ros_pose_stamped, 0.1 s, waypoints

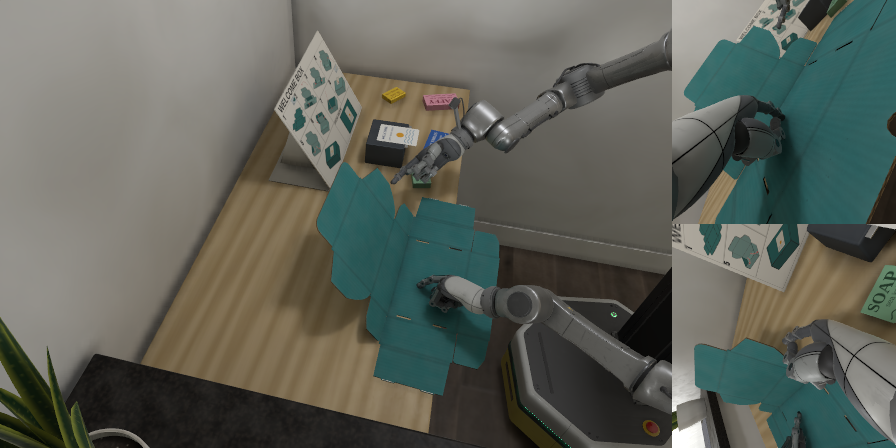R 684 -124 931, 43 90 1, 59 -28 -76, 0, tips 27 85 102, 31 119 131, 6 44 70, -11 41 63. L 626 156 775, 40 3 -91, -70 65 -29, 0, tips 27 -85 102, 30 -118 131, 5 -44 70, -11 -40 63. Base. Camera 818 812 1806, 5 -66 -75, -100 -7 0
right_pose: {position: {x: 0.6838, y: -0.1243, z: 0.9309}, orientation: {x: -0.699, y: -0.094, z: -0.388, w: 0.594}}
right_gripper: {position: 0.0000}
right_thumb: {thumb_x: 0.0272, thumb_y: 0.0854, thumb_z: 0.1021}
right_index: {index_x: 0.0311, index_y: 0.1189, index_z: 0.1314}
right_middle: {middle_x: 0.0056, middle_y: 0.0435, middle_z: 0.0704}
right_ring: {ring_x: -0.0109, ring_y: 0.0410, ring_z: 0.0632}
left_pose: {position: {x: 0.6257, y: 0.1557, z: 0.7751}, orientation: {x: -0.413, y: 0.887, z: -0.075, w: 0.192}}
left_gripper: {position: 0.0000}
left_thumb: {thumb_x: 0.0273, thumb_y: -0.0855, thumb_z: 0.1016}
left_index: {index_x: 0.0302, index_y: -0.1180, index_z: 0.1309}
left_middle: {middle_x: 0.0053, middle_y: -0.0439, middle_z: 0.0700}
left_ring: {ring_x: -0.0108, ring_y: -0.0404, ring_z: 0.0631}
base: {forward: 0.0000, left: 0.0000, turn_left: 0.000}

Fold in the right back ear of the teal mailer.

right_pose: {position: {x: 0.6847, y: -0.1301, z: 0.8970}, orientation: {x: -0.719, y: -0.039, z: -0.352, w: 0.598}}
right_thumb: {thumb_x: 0.0268, thumb_y: 0.0856, thumb_z: 0.1023}
right_index: {index_x: 0.0312, index_y: 0.1189, index_z: 0.1315}
right_middle: {middle_x: 0.0060, middle_y: 0.0432, middle_z: 0.0696}
right_ring: {ring_x: -0.0108, ring_y: 0.0402, ring_z: 0.0632}
left_pose: {position: {x: 0.6256, y: 0.1573, z: 0.7676}, orientation: {x: -0.412, y: 0.890, z: -0.060, w: 0.186}}
left_thumb: {thumb_x: 0.0275, thumb_y: -0.0855, thumb_z: 0.1028}
left_index: {index_x: 0.0319, index_y: -0.1082, index_z: 0.1337}
left_middle: {middle_x: 0.0055, middle_y: -0.0436, middle_z: 0.0698}
left_ring: {ring_x: -0.0110, ring_y: -0.0403, ring_z: 0.0630}
base: {forward: -0.0003, left: -0.0006, turn_left: 0.001}
